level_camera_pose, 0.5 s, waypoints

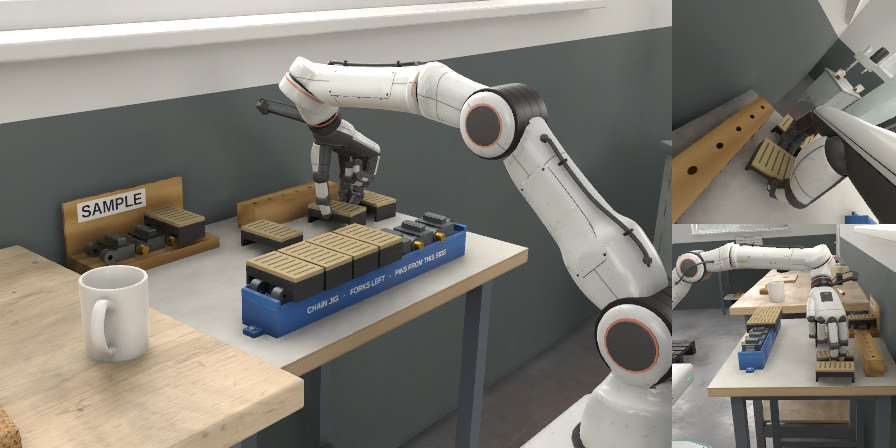R 13 496 1621, 1 100 0, 55 0 84, 53, tips 22 30 177, 33 104 178, 9 104 178, -14 57 83, -30 58 75. Base. Camera 538, 1 32 95, 100 -2 0
R503624655501600500555500584053t500500500i500500500m500500500r500500500l500500500 B500500500

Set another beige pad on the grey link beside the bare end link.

R504620655501600500555500583038t503531492i498484496m499485495r500504497l500502498
